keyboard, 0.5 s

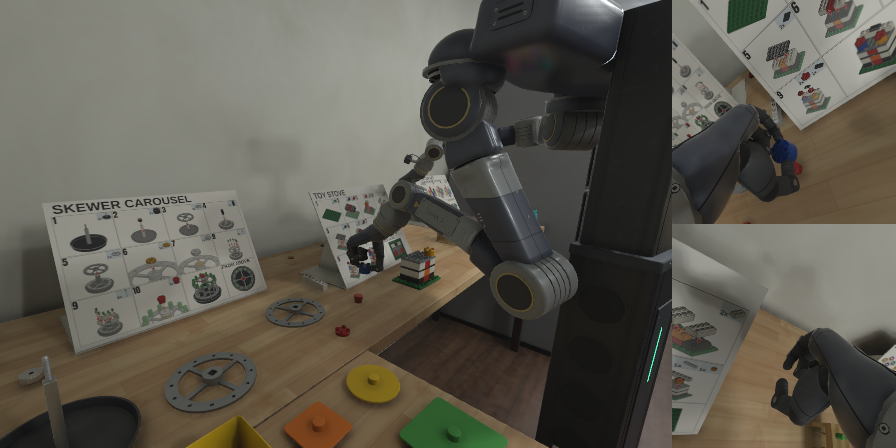R 283 177 1264, 0 100 0, -53 0 85, 5, tips 18 32 107, 18 62 108, 7 44 74, -10 40 66, -21 39 60. L 82 295 789, -1 100 0, 80 1 -60, 15, tips 17 -25 107, 17 -67 108, 6 -45 63, -10 -43 56, -22 -42 51. Base. Camera 373, 1 21 98, 100 -2 0

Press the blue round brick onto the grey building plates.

L> d102 r26 w64 e17 x15
